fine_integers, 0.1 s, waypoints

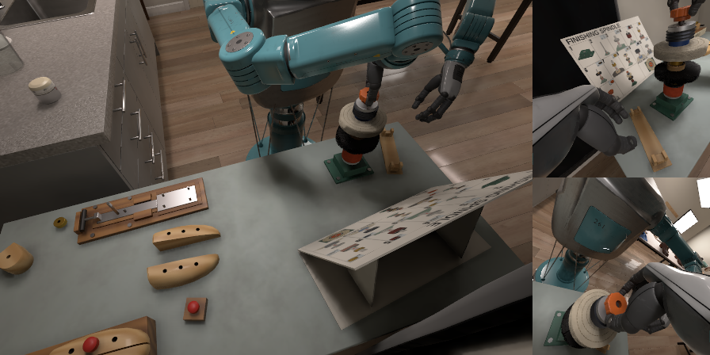R 483 -50 267, -1 0 -100, -80 60 1, 23, tips 15 21 124, 15 74 125, 6 44 74. L 482 161 131, -20 -41 -89, -90 44 0, 33, tips 15 -23 124, 23 -71 125, 7 -71 125. Base. Camera 865 -467 661, -56 22 -80, 43 90 -5
48284,-5027,26653,14085,-28042,-96,2291,1548,2117,12435,1541,7438,12530,631,4379,7419,48155,16148,13077,14422,-23044,3531,3337,1497,-2273,12408,2343,-7090,12505,661,-7129,12549,0,0,0

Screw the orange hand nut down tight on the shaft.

48267,-5054,26674,8728,-30141,37,679,1656,3788,12029,1698,5708,12175,633,4385,6870,48191,16111,13120,14465,-23003,3532,3356,1569,-2351,12375,2431,-7092,12502,650,-7200,12518,-19,-5,-5
